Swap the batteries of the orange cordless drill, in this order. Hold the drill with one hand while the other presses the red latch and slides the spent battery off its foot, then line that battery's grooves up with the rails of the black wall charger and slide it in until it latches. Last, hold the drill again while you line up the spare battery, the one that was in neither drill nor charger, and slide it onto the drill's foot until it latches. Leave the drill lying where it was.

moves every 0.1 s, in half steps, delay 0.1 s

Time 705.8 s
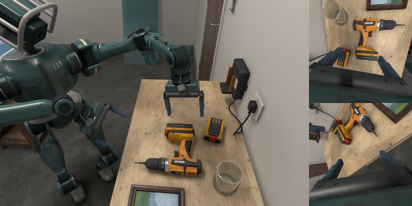C540 R462637374569571515458556429110e357587334 L522624378514596477406520529110e486585459

R500496532538518491500
R499496530534514494500
R499494527531512496500
R498494526529510497500
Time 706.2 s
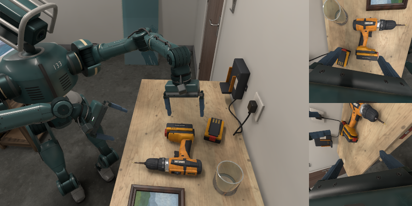C540 R462636380575562524454574451110e355591332 L522624378514596477406520529110e486585459

R497494524525510498500
R496494519522508497500
R497494517519506499500
R498498511514504500500
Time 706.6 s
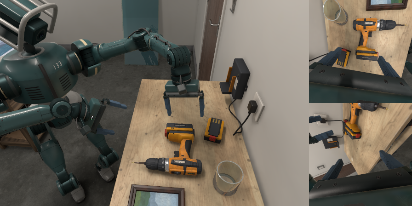C540 R461634384577556529452582468110e354594331 L522624378514596477406520529110e486585459

R498498508509502499500
R499498506506502498500e497496499
Re497494499
hold
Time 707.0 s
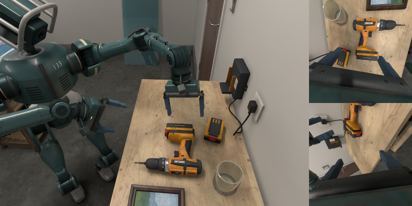C540 R461634386578554531453584473110e354594330 L522624378514596477406520529110e486585459

hold
R500500500500500500473 L500502500500500500460
L501512497500500500460
L502526496500500500460
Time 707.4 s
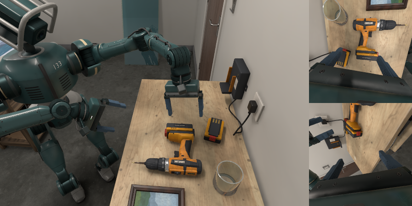C540 R461634386578554531453584473098e354595330 L522625378514596477406520529095e486585459

L503538493
L502544492
L502548492
L502552492e504514495
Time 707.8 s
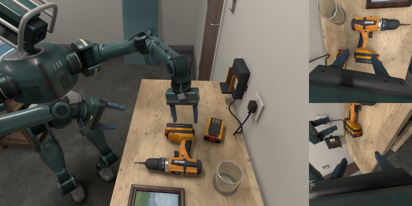C540 R461634386578554531453584473083e354595330 L523633377514596477406520529064e487588459

L502552492
L500546490
L502538492
L501528494
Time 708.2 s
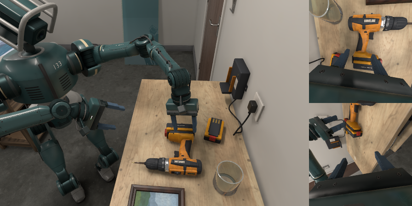C540 R461634386578554531453584473083e354595330 L523644375514596477406520529064e488593457

L501516497
hold
L500502500
hold
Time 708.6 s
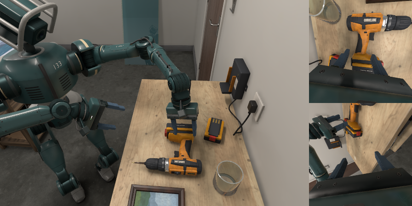C540 R461634386578554531453584473083e354595330 L523646374514596477406520529064e488594457

hold
L498510494500502500500
L499522488
L500536486
L503544486
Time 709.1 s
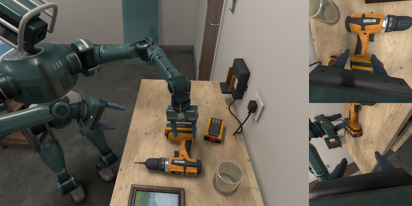C540 R461634386578554531453584473083e354595330 L523651372513596477407520530064e488596455

L505550489
L507550493
L507546496e500518490
L506542498e500514493
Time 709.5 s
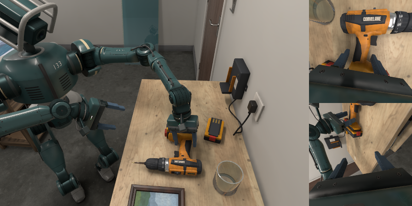C540 R461634386578554531453584473083e354595330 L524661370513596477407520530064e488601452

L504534499e499510496
L504524499
L503512501500502500500
hold
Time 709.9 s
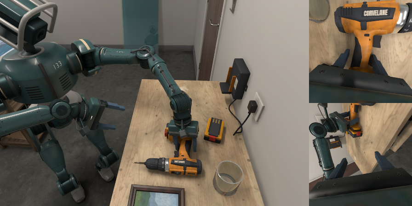C540 R461634386578554531453584473083e354595330 L525667370513596477407520530064e488603451

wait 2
L500498500500500500460
L500498500500500500460
L500500500500500500460
L500500500500500500460
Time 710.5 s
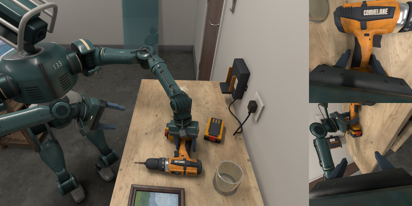C540 R461634386578554531453584473083e354595330 L525666370513596477407520530050e488603451

L500500500500500500460
L498500501500500500490
L498500501500500500490
L500500500500500500490
hold
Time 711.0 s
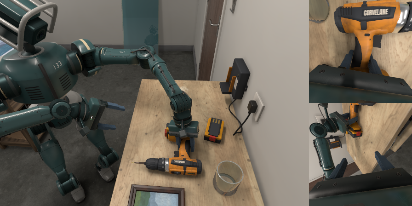C540 R461634386578554531453584473083e354595330 L525666370513596477407520530043e488603451

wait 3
L500490500
L497478499
R502502499 L492468496498498504500
R505502497 L484460491494496509500
R509506496 L475460485490496517500
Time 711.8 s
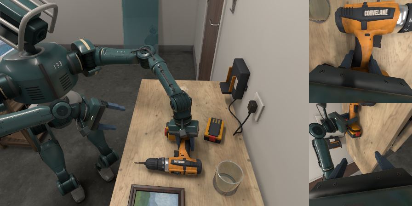C540 R461634385578554531452584473083e354595330 L525665370513597477407520530043e488602451

R512506497500502500500 L470458484487496521500
R514508495 L463466481487494523500
R517510493500502500500 L459476479485492525500
R519512492500504500500 L457486476485492527500
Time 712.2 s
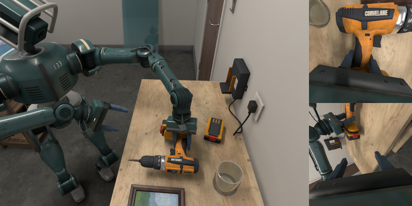C540 R465636384578554530452584473083e357596331 L518658366500595470403508525043e488602452

R519510492 L458486478486492529500
R519510492500504500500 L455484477486494529500
R519510492 L455484477485494527500
R519510492 L458486478485492527500e503510505
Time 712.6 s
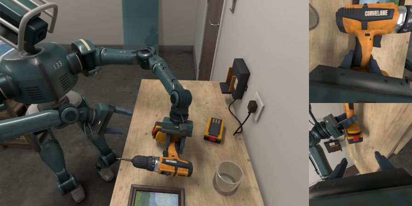C540 R469639382579555528451583475083e360598332 L509657361484591461402491520043e488605452

R519508492499502498500e507502503 L462486480486494526500e503510505
R514508495e512504507 L467486484488496522500e502512503
R509506496500502500500 L476488490491496516500e502510506
R506502498500502500500 L487488495492498510500e502502506
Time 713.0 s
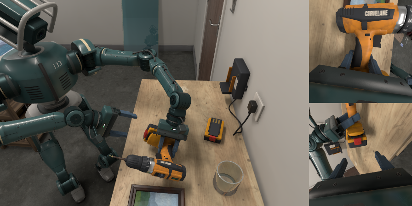C540 R473641381579554527451584475083e363599333 L502657357472584454404477516043e489607452

L492488498e502500506
hold
L498490501498500504500
hold
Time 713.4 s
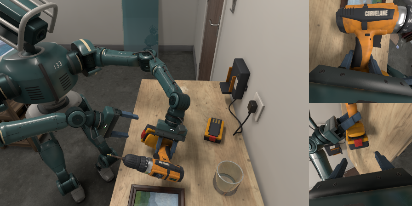C540 R474641380580554527451584476083e363599334 L500656356470583452405475516043e489607453

L498490501496500505500
hold
hold
hold
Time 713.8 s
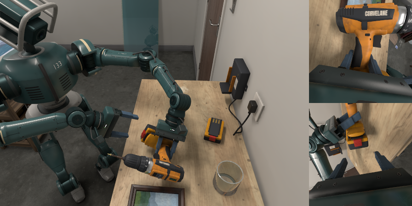C540 R473641380579554527451584476083e363599334 L501656356469582452405474516043e489608453

hold
hold
R497498502 L497488502
hold
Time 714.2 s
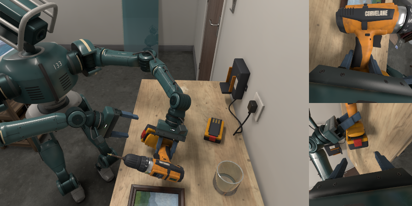C540 R473641381579554527451584476083e363599333 L500656356469582452405474516043e489607453

hold
hold
R508504502503502498500
R519510504505504497500
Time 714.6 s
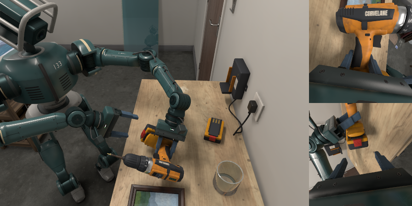C540 R474641381580554527451584476083e363600334 L500656356469582452405474516043e489607453

R531516503506504498500
R540518502505502497500
R547524502505502497500
R549526501503502498500
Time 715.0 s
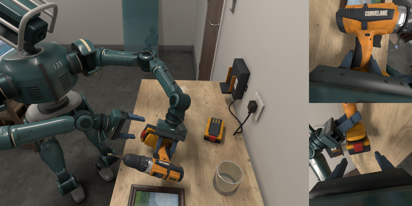C540 R482646381581551527452586481083e370605337 L500656356469582452405474516043e489607453

R550526500502502499500
R550526500
R546524500
R542520498
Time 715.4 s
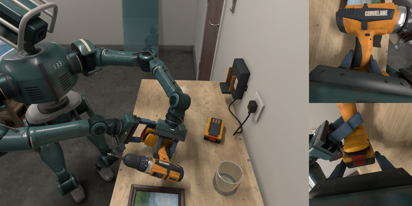C540 R492651381582551527452586482083e376609341 L500656356469582452405474516043e489607453

R537516497
R532516500
R526512499
R522508500
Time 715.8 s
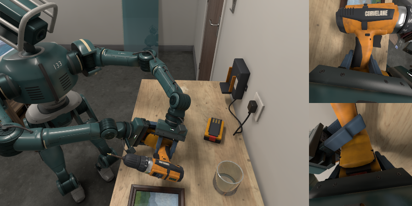C540 R500656381582551527452586482083e383617349 L501656356469582452405474517042e489607453

R516508499
R513506501
hold
R504502499502500499460 L488486501498498504500
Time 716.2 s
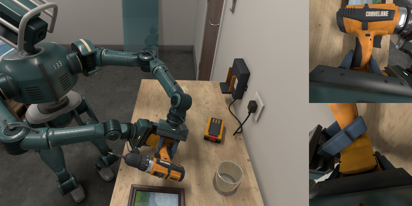C540 R503657381582550527453586482083e385618351 L502656356469582452405474517043e489608453

R502502499500500500460
R502502499501498502460
R501502502501498502460
R500502500501498502490 L487488499
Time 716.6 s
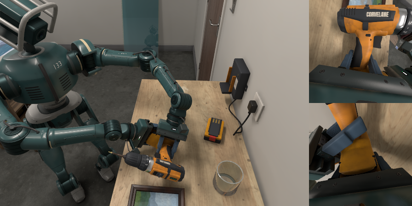C540 R503657381583550527453587483072e385619351 L502656356469582451405474517043e489608453

R500502500499498503490
R500502500499498503490
R498504501 L488492501
R497508502 L488496501
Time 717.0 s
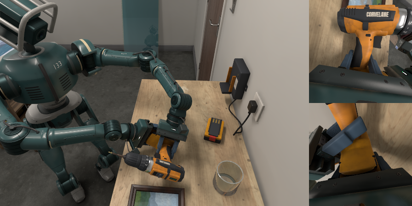C540 R503657380583550526453587483072e385618351 L502656356469581451405474517042e489608453

R494510502 L488500501
R492510503500498500500 L491500501
R492508503 L494500502498500501500
R495506503 L496500501
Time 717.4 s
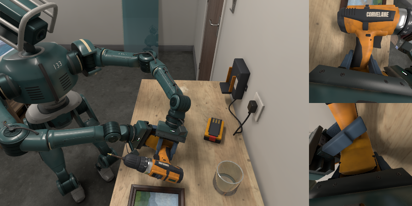C540 R502659380583550527453587483072e384620350 L500658356469582451405474516042e489609453

L497496502
hold
R497502502
hold
L498494501
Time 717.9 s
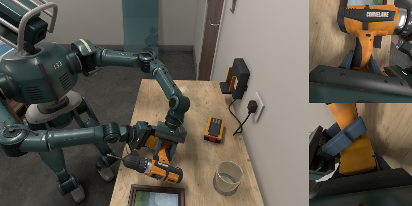C540 R502659380583549527454587483072e384620350 L500659356470582451405474516042e489609453

R495504503 L498496501
R492506503 L498500501497502502500
R489506502 L500502500495504503500
R487508502 L504506499494506502500
R486508500 L510510500492508503500
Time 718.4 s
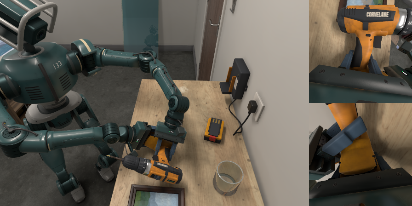C540 R501659380583549527454587484072e383620349 L500659356470582452405475516042e489609453

R484508501 L514514500491510501500
R482508502 L520516501489510502500
R482508502 L526518502488510501500
R489506495 L512504499492508503500
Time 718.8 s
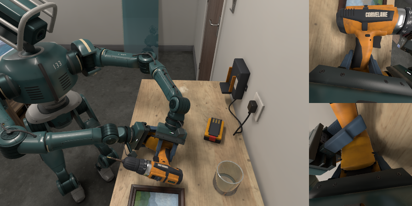C540 R500659381583547528455588484072e382620348 L502661356469582452405476520043e488611452

R492506496 L508506502493506500500
R494506494 L507506503
hold
R494498494 L505500504494502502500
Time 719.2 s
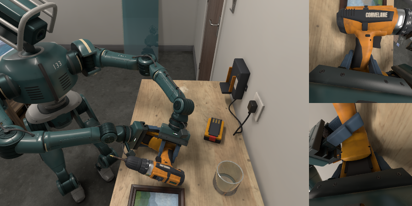C540 R499659381583548528455588482072e382619347 L503661355467581451406476523043e488611450

R492490496 L505494504495500503500
R489480495e497470492 L505484504495498503500
R488470496e496466491 L503474505497496502500
R487462499 L499466506499494503500
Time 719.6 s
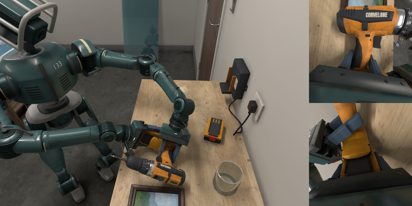C540 R497657381582550528453587482072e381614346 L504660356467581451406475521043e488610451

R487464499 L498466504499494503500
R490468500 L499470503499496503500
R491476501 L498476501498496504500
R496484501 L498484501497498502500
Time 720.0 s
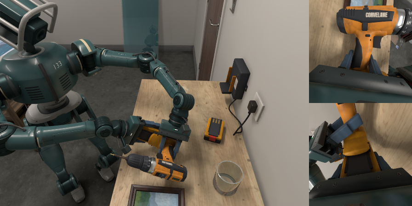C540 R495651381582550527453587483072e379610344 L504655356469582452405474517043e488608451

hold
hold
hold
hold
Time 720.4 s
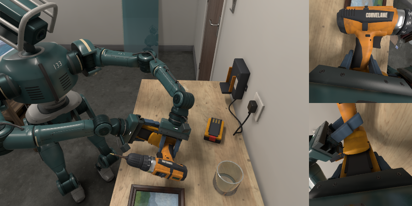C540 R495650381582550527453587483072e379610344 L504655356469582452405474516043e488608451

L498492501
R490494500
R477486501
R464478500
R452472501
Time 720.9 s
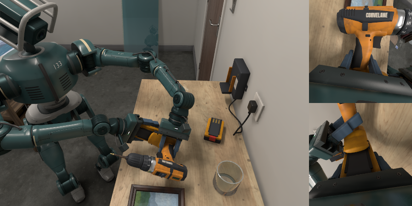C540 R492648381582550527453587483072e376607341 L504655356469582452405474516043e488608451

R446470503 L501492502
R443468502 L503492505497500499500
R448468501 L508494509499502496500
R454468500 L516496513500504490500
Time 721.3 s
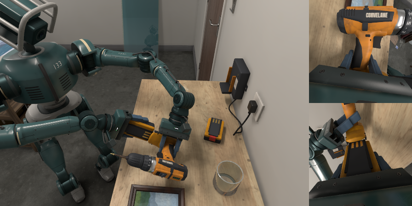C540 R481642381583550527454587483072e367602335 L504655357470583452405475516043e488607451

R463474503 L526500516500504486500
R473476504e480482492 L535502523501504480500
R481478503e489480498 L541502528503506476500e505484514
R487480502 L545500530504506473500e505482514
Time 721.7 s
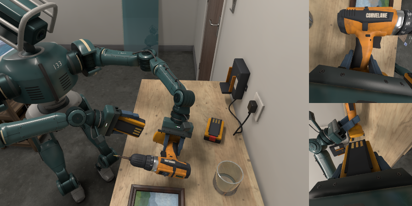C540 R474637381582550527454587483072e362599333 L511656361481588457403488519043e489605453

R489482502 L545502530505506472500e504486517
R491482501 L545506530505506475500e504490517
R493484500 L538506525503506479500e505494511
R493488500 L529512521502504482500
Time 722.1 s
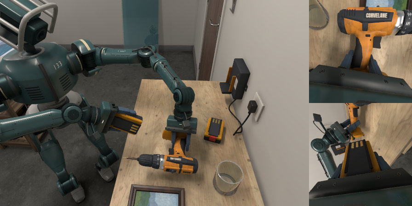C540 R472634381582550527453587483072e360596333 L521659367498593463403507523043e489603455

L519516514501504487500
R497494502 L512518511498502494500
R497494502 L506518506
L501516504496500501500
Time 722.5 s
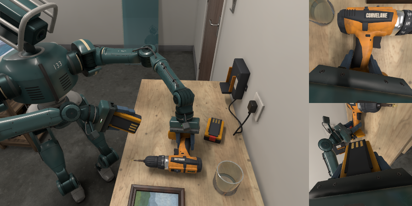C540 R472633381582550527453587483072e360596333 L525664369506594465405516526043e489604456

L498508501
L497500499
L497502499500500500521
hold
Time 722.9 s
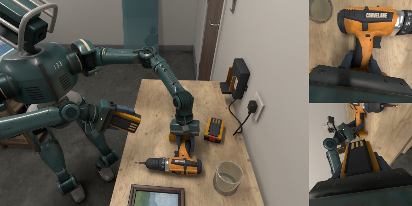C540 R472632382582550527453587483072e360596333 L525667369507593465405516525043e489605456

hold
hold
hold
hold
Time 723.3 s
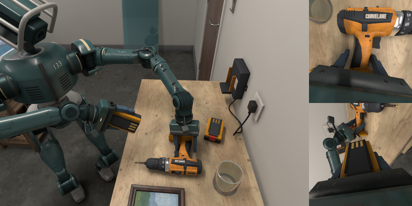C540 R472632382582550527454587483072e360596333 L525667369507593465405517526064e490605457

hold
R500498500
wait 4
R500498500 L502502499
hold
hold
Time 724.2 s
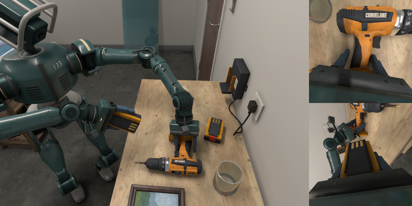C540 R472632382582550527454587483072e360596333 L525667369507593465405516526064e489606456

hold
R500498500 L499474506
L495446511
L493426514499504498500
